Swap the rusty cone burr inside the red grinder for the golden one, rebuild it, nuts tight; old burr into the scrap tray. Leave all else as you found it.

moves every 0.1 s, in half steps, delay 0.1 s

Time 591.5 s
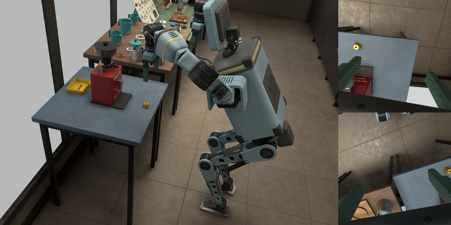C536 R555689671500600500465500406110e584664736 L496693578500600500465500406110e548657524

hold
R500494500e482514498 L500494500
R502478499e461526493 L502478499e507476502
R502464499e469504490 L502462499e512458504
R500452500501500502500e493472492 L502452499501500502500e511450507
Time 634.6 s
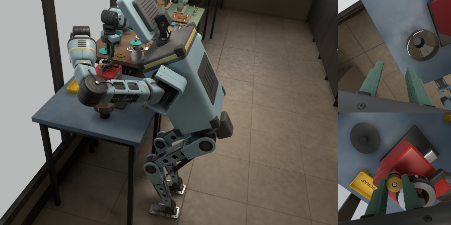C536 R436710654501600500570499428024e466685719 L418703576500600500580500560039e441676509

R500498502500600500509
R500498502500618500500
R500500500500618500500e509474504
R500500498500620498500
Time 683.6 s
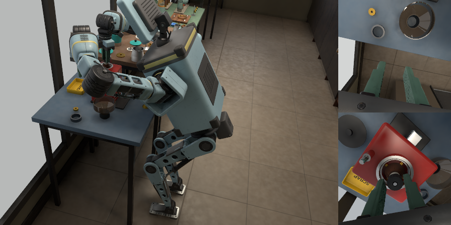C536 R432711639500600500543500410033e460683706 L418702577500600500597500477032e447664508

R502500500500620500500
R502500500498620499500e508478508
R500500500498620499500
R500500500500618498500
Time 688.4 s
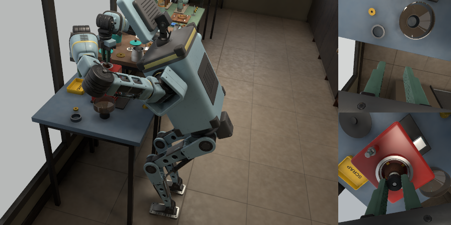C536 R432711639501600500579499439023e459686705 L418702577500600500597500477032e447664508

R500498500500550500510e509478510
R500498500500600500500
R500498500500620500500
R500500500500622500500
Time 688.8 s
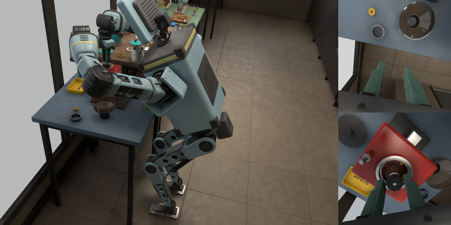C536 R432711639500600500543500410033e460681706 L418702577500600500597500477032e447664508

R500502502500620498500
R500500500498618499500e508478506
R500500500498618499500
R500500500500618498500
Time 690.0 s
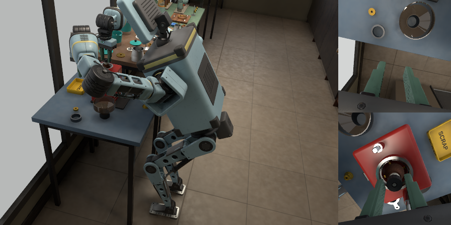C536 R432711639500600500422500563033e465667708 L418702577500600500597500477032e447664508

R502500500500620498500
R500500500500618500500e514470497
R500500500500618500500
R500500500500618500500
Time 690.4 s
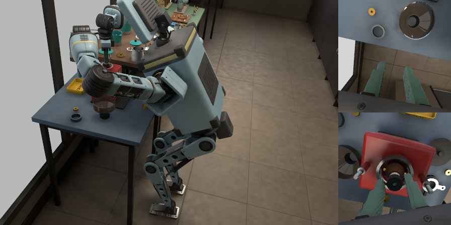C536 R432711639500600500501500600033e468662707 L418703577500600500597500477032e447664508

R500500500500620500500
R500502500500620498500e517466492
R500500500500620498500
R500498500500602500466
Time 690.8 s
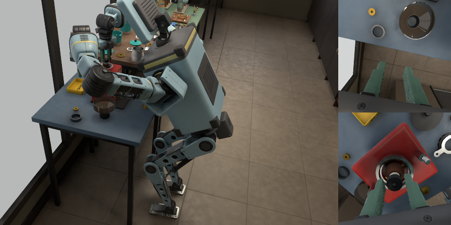C536 R432711639500600500579500562033e471655706 L418702577500600500597500477032e447664508

R500500500500520500500e493514504
R500500500500430500500
R500500502500388500500
R500500500500380502500
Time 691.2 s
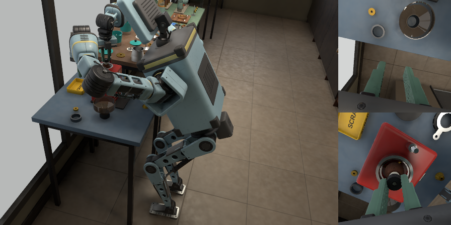C536 R432711639500600500576500565022e469659707 L418702577500600500597500477032e447664508

R498500500500380502500
R498500500500382500500e491522504
R498500500500386500500
R498500500499392502500e493518504
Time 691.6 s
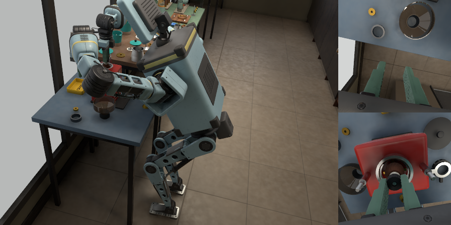C536 R432711639500600501497499600022e466665708 L418702577500600500597500477032e447664508

R498500500499392502500
R498500499500386502500
R498500499500382502500
R498500499500380502500
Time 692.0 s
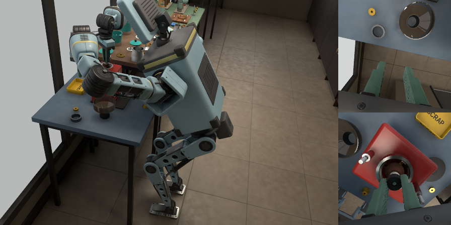C536 R432711639500600500424500565022e464670708 L418702577500600500597500477032e447664508

R498500499500380502500e494518499
R500500498499382502500
R500500498499382502500
R500500498500380502500
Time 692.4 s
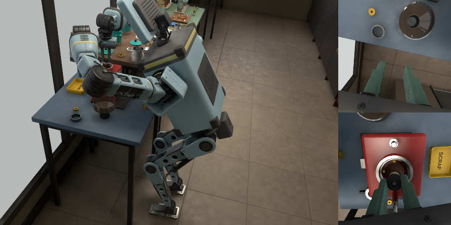C536 R432711639500600500402500481022e463675708 L418702577500600500597500477032e447664508

R500498498500380502500
R500498498500380502500
R500498498500380502500e495514497
R500498500499380502500
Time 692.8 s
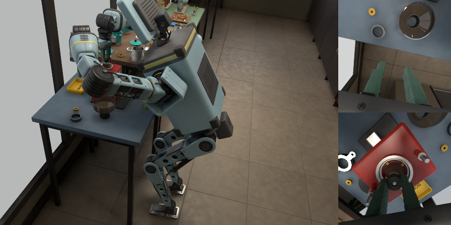C536 R432711639500600500454501411022e461679707 L418702577500600500597500477032e447664508

R500498500499382502500
R500498500500382502500
R500498500500380502500
R500498500500382502500e498510499
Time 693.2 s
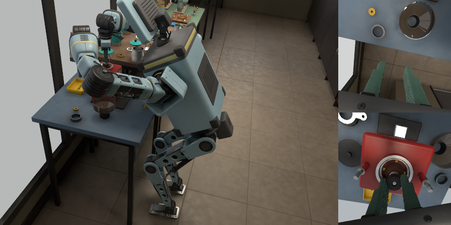C536 R432711639500600500541500409022e460684706 L418702577500600500597500477032e447664508

R500498502500416502500
R500498502500464500500
hold
hold
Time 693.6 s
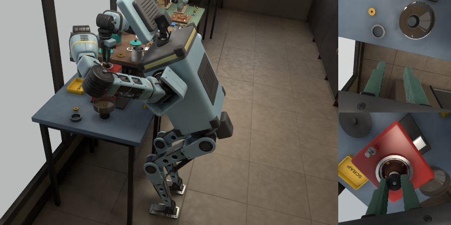C536 R432711639500600500579500439022e459684706 L418702576500600500597500477032e447664508

R500498502500550500511e505480505
R500498502500600500500
R500500502500620498500e508476506 L500500500
R500504500500620498500
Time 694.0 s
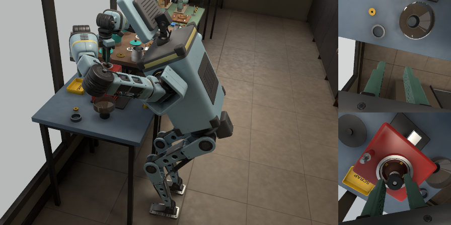C536 R432710639500600500543500410033e461680707 L418702577500600500597500477032e447664508

R500500498500620498500
R500498498500620498500
R500500500500620500500e509474504
R500500500500618500500
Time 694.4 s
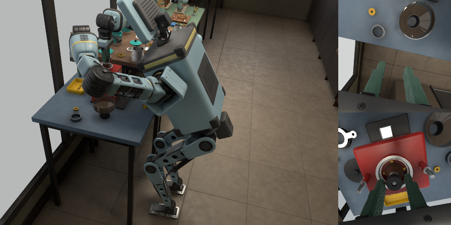C536 R432710639500600500456500410033e462676707 L418702577500600500597500477032e447664508

R500500500498618500500
R500500500498620499500
R500500500500620498500e511472502
R500500500500618498500
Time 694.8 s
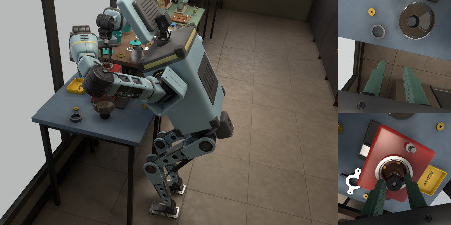C536 R432711639500600500402500479033e464671708 L418702577500600500597500477032e447664508

R502500500500618500500
R502500500500618500500
R500500500500620498500
R500500500500620498500e514470499
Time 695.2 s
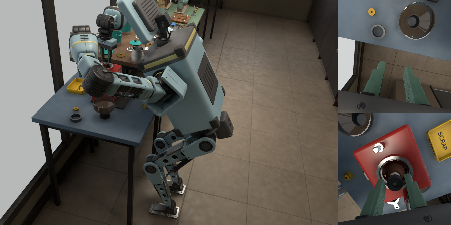C536 R432710639500600500422500563033e466666708 L418702577500600500597500477032e447664508

R500500502500620500500
R500500500500618500500
R500500500500618498500
R500500500500618498500e515468492
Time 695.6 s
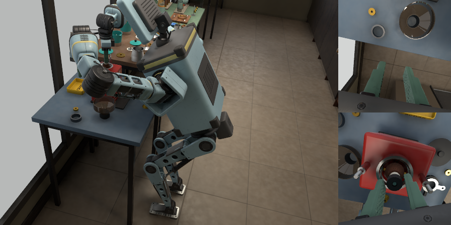C536 R432711639500600500501500600033e469660707 L418702576500600500597500477032e447664508

R500500500500620500500
R502500500500620500500
R502502500500620498500
R500500500500602498467
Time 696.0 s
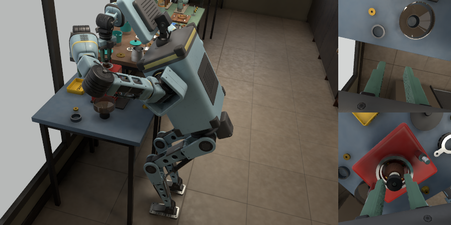C536 R432711639500600500579500561033e472653705 L418702576500600500597500477032e447664508

R498500500502518500500
R500500500502430500500
R500498500500390500500
R500498500500382500500
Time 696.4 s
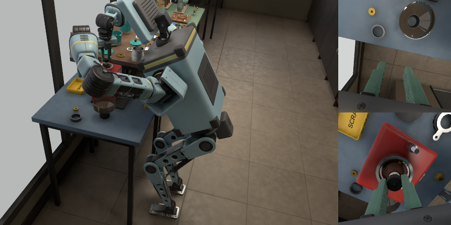C536 R432711639500600500575500566023e471656706 L418702577500600500597500477032e447664508

R500498500500380502500
R500498500499380502500
R500498500498382500500
R500498500500382500500e491522504
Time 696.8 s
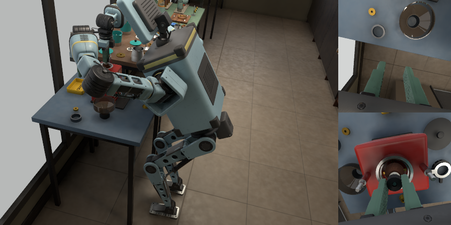C536 R432711639500600500496500600023e467663708 L418702576500600500597500477032e448664508

R500498500499380502500
R500498500499380502500
R500498498500382502500
R500496498500380500500
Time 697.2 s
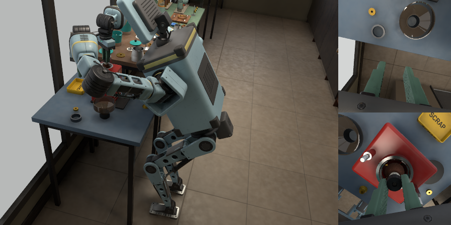C536 R432711639500600500419500559023e465669708 L418702576500600500597500477032e447664508

R500496498500380502500
R500496498500380502500e494518499
R500496498500380502500
R500496498500382502500
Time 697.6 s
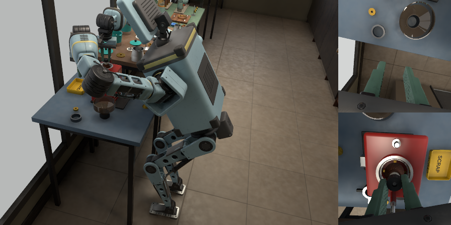C536 R432711639500600500404500474023e463674708 L418702577500600500597500477032e447664508

R500496500499382502500
R500496500499380502500e496512499
R500496500500380502500
R500496500500380502500
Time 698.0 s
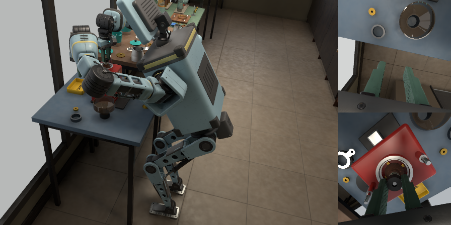C536 R432711639500600500460500408023e461678707 L418702576500600500597500477032e448664508

R500496500500380502500
R500496500500382502500
R500496500500382502500
R500496500500388502500
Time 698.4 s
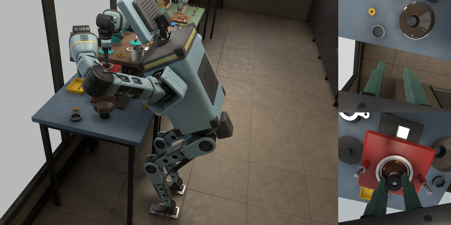C536 R432711639500600500547500412023e460683706 L418702576500600500597500477032e447664508

R500496500500430502500
hold
R500496500500496500500
hold
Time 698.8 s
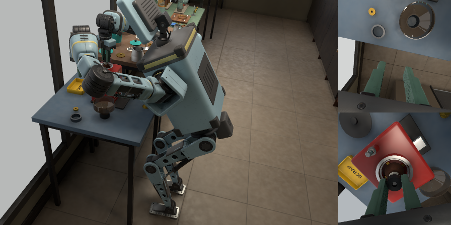C536 R432711639501600500579500439023e459684706 L418702576500600500597500477032e447664508

hold
R500496500500550500510e508474506
R500496500500600500500
R500498500500618500500
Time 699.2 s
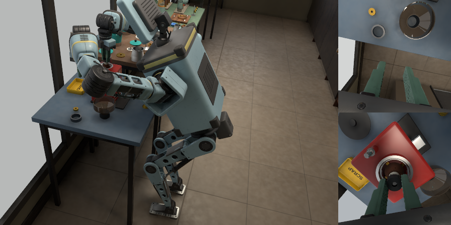C536 R432710639500600500561500421033e461680706 L418702577500600500597500477032e447664508

R500502500500618498500e508480506
R500502500500618498500
R500500500500620500500
R500500500500620500500
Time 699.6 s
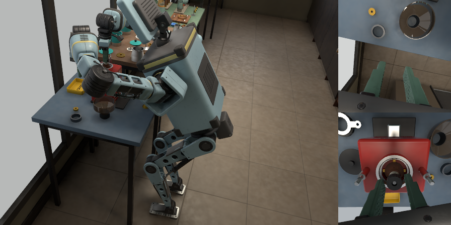C536 R432710639500600500477500403033e462676707 L418702577500600500597500477032e447664508

R500500500498618499500e509476504
R500502500498618499500
R500500502500620500500
R500500500500620500500
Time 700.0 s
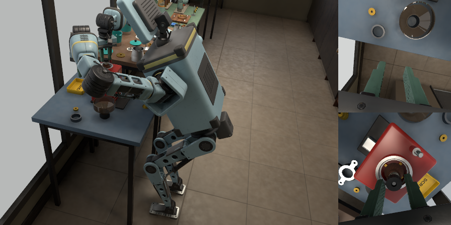C536 R432710639500600500410500457033e464671708 L418702576500600500597500477032e447664508

R500500500500620498500e513470501
R500500500500618498500
R500498500500620500500
R502500500500618500500
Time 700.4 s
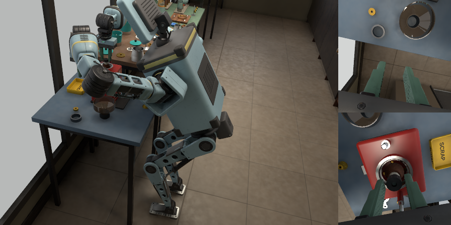C536 R432710639500600500410500544033e466665708 L418702576500600500597500477032e447664508

R502500500500618500500
R500500500500620498500e514470497
R500500500500620498500
R500500500500618500500
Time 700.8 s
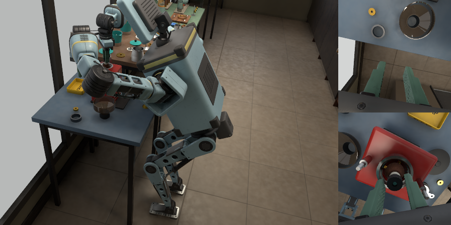C536 R432710639500600500479500598033e469659707 L418702577500600500597500477032e447664508

R500502500500618500500e517468492
R500500500500618500500
R500500500500620498500
R500500500500620498500
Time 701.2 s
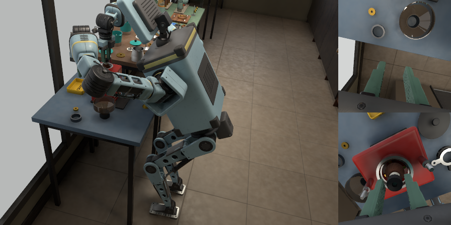C536 R432710639500600500563500578033e472653705 L418702576500600500597500477032e447664508

R500500500502602500466
R500500500500520500500
R500500500500430500500
R500500500500388500500
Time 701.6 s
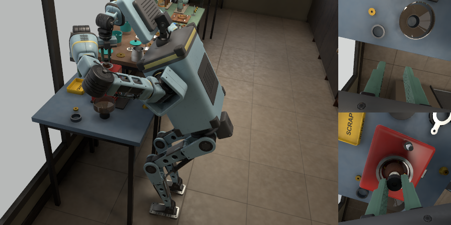C536 R432710639500600500588500548022e473652704 L418702576500600500597500477032e448664508

R500498500500382500500
R500498500498380500500
R500498500499380502500
R500498500499380502500
